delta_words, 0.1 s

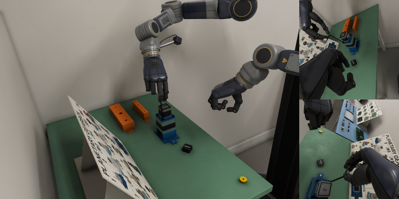R 7 393 749, 0 100 0, 15 0 -99, 9, tips 15 35 124, 24 59 125, 6 59 125, -10 40 66, -21 39 59. L 210 435 682, 0 100 0, 88 0 -48, 7, tips 17 -32 106, 18 -63 108, 7 -43 74, -10 -40 66, -21 -39 59. Base. Camera 607, -4 47 88, 100 9 0

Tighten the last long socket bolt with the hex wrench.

R down 1 away 2 ccw 26 open 1t500500500m500500500r500500500l500500499 L right 0 open 1i500501500m500500500r500500500l500500499 B500500500
